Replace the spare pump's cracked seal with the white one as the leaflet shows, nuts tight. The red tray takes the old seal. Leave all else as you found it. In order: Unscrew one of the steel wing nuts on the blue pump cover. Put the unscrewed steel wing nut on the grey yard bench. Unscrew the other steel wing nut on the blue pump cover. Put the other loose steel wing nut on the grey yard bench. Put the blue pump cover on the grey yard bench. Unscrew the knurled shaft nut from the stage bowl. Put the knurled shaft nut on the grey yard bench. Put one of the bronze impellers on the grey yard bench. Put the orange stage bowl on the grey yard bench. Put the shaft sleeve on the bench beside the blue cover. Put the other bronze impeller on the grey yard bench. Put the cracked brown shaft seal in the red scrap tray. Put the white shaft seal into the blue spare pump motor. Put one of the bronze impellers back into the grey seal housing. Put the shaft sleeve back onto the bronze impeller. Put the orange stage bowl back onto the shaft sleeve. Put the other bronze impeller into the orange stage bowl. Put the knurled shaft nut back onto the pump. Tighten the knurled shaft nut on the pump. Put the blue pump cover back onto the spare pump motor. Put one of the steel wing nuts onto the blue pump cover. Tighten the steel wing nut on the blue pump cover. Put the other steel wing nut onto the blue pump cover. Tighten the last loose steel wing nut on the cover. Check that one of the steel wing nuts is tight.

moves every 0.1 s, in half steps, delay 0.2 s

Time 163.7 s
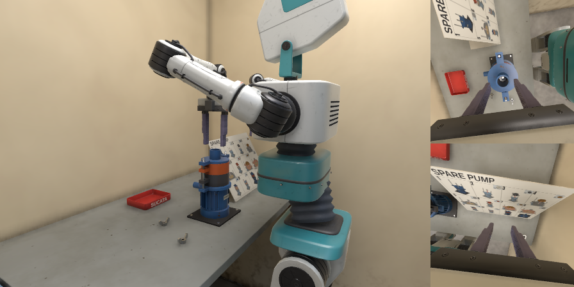C509 R552542591500600500552500585050e625493592 L502545510500600500584500446066e470473443

L500524500
L500514500500500500460
L498506501500500500460
L500504500500500500460
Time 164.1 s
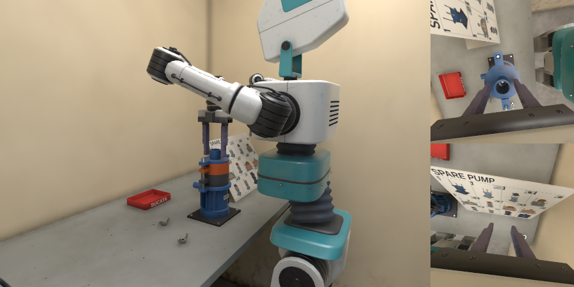C509 R552542591500600500552500585050e625493592 L502552510500600500584500446066e468476443

L500502500500500500460
L497500500500500500460
L498500501500500500490
L498500501500500500490
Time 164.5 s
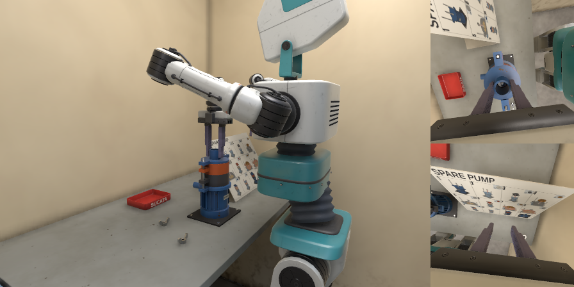C509 R552542591500600500552500585050e625493592 L502553510500600500584500446043e468476443

L498500501500500500490
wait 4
L498476501
L497452500
L497434500
L492432499
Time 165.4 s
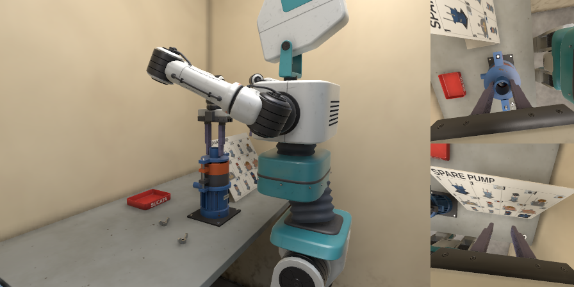C509 R552542591500600500552500585050e625493592 L502548510501600499584499446043e469474443

L471450493
L445474486
L418498479
L404516475
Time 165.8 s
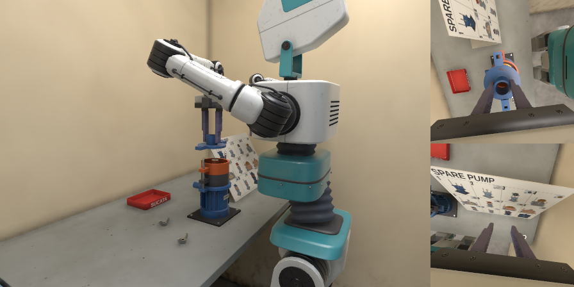C509 R552542591500600500552500585050e625493592 L496538508500600500584500446043e469472438

L402532474e478526454
L407544475
L414556477
L418564479
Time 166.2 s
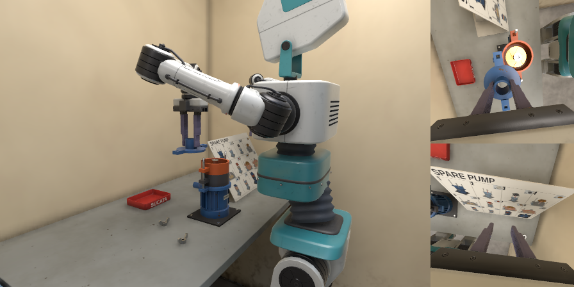C509 R552542591500600500552500585050e625493592 L473546502501600500584499446043e464478428

L422570481
L425572481
L425572481
L422570481
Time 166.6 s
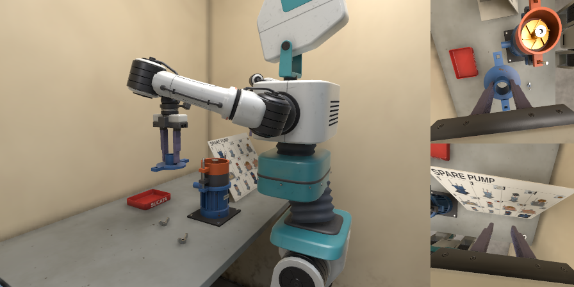C509 R552542591500600500552500585050e625493592 L456562498501600500584499446043e460488423

L424572480
L425572481e495534497
L425572481e497532500
L424570482
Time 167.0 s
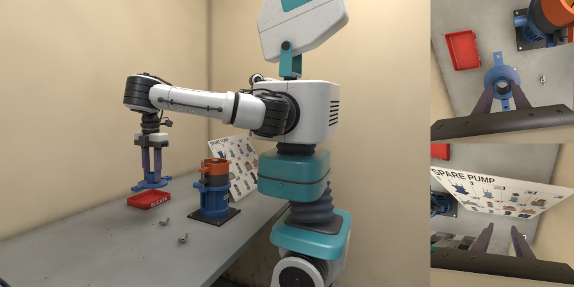C509 R552542591500600500552500585050e625493592 L439578493501600500584499446043e458497422

L425572481
L428572481
L440574487
L457574491
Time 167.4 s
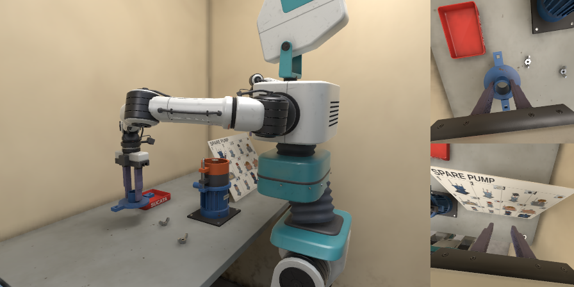C509 R552542591500600500552500585050e625494592 L424593489501600500584499446043e458506425

L479558496
L494536499
L500518503
L500512503501500502522
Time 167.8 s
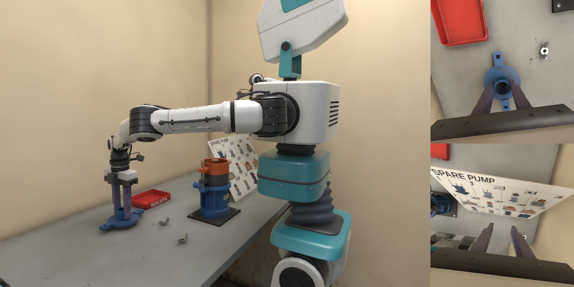C509 R552542591500600500552500585050e625494592 L418606487500600500584500446043e458514429

L501506502
L502502499
hold
hold
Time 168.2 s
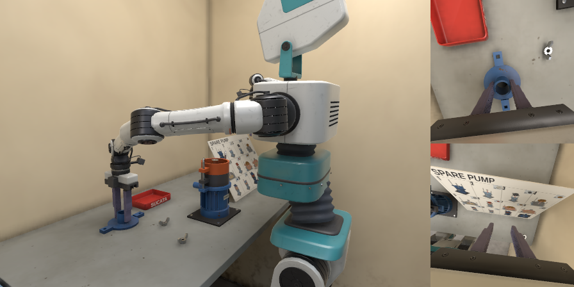C509 R552542591500600500552500585050e625494592 L418608488500600500584500446050e459515429

hold
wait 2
L500484500500506500500
L500468500500516500500
L500448500500526500500
